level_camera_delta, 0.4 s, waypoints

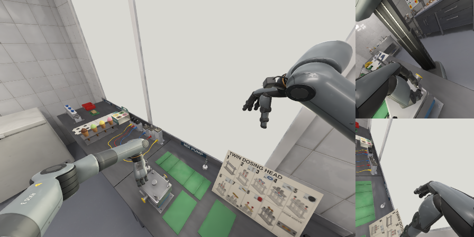R 292 236 382, 0 100 0, 4 0 100, 96, tips 17 -13 122, 29 106 123, 6 107 125, -18 107 121. L -218 697 381, 0 100 -1, -44 1 90, 0, tips 20 -36 122, 25 -61 124, 6 -44 72, -13 -40 64. Base. Camera 835, 0 55 84, 100 0 0

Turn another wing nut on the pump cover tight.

R500500501500500500500 L501501499500563500501t498497500i499507498m500500499r500500498 B500500500
